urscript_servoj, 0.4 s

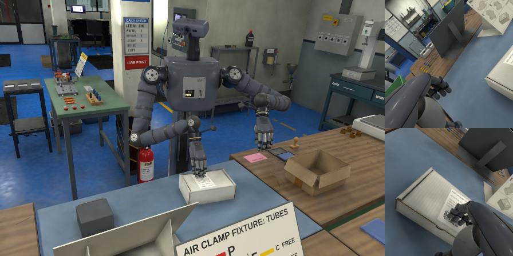R joints 25 16 -52 119 8 -101 51, 422 -31 95, -12 -1 -99, 99 9 -12, 71, tips 15 5 124, 21 92 125, 4 90 125, -13 90 122, -27 92 108. L joints 35 62 -35 132 47 -76 43, 477 236 232, 9 -2 -100, -97 21 -9, 60, tips 15 -9 124, 21 -84 125, 4 -85 125, -13 -84 122, -27 -87 110. Torso joints 814. Base. Camera 1582 -393 851, -88 24 -41, 23 97 6
servoj([0.4346, 0.2856, -0.9089, 2.0835, 0.1354, -1.7649, 0.8919]) # right
rq_move(65) # right
set_thumb([0.015, 0.005, 0.124]) # right
set_index([0.021, 0.092, 0.125]) # right
set_middle([0.004, 0.090, 0.125]) # right
set_ring([-0.013, 0.090, 0.122]) # right
set_little([-0.027, 0.092, 0.108]) # right
servoj([0.6123, 1.0838, -0.6066, 2.2983, 0.8171, -1.3226, 0.7432]) # left
rq_move(96) # left
set_thumb([0.015, -0.009, 0.124]) # left
set_index([0.021, -0.084, 0.125]) # left
set_middle([0.004, -0.085, 0.125]) # left
set_ring([-0.013, -0.084, 0.122]) # left
set_little([-0.027, -0.087, 0.110]) # left
set_torso([0.814])
set_base([0.000, 0.000, 0.0000])

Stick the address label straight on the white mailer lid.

servoj([0.4153, 0.2931, -0.9149, 2.1008, 0.1363, -1.7764, 0.8956]) # right
rq_move(72) # right
set_index([0.021, 0.087, 0.126]) # right
set_middle([0.004, 0.089, 0.125]) # right
servoj([0.6145, 1.0821, -0.6071, 2.2970, 0.8178, -1.3246, 0.7424]) # left
set_middle([0.004, -0.084, 0.125]) # left
set_little([-0.027, -0.086, 0.110]) # left
set_base([0.000, 0.000, 0.0004])
